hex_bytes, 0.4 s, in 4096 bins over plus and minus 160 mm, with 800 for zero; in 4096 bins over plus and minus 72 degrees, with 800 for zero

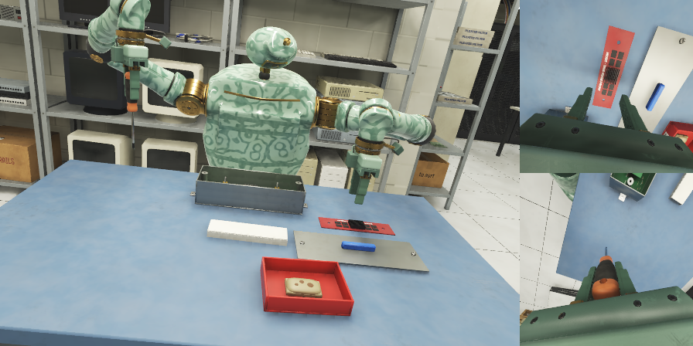R -313 188 947, 0 100 -1, 60 -1 -80, 31. L 300 371 866, -1 100 0, 0 0 -100, 50. Base. Camera 463, 4 36 93, 99 -12 0

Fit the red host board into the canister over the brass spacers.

8048027FE800800800FF98C78338028008008008BD800800800
